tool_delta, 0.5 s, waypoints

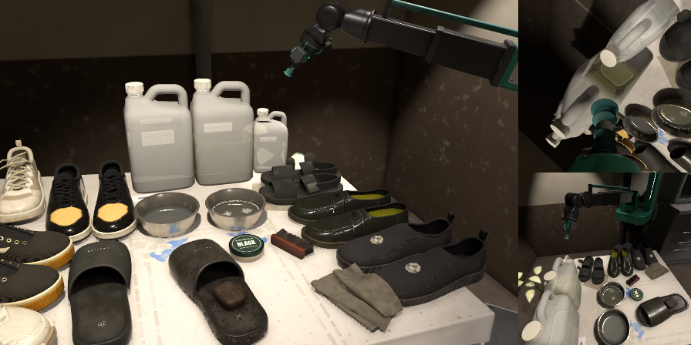R 83 261 1224, -53 82 21, 72 57 -39, 40. Camera 573, 1 42 91, 100 -2 0

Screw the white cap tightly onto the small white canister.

done
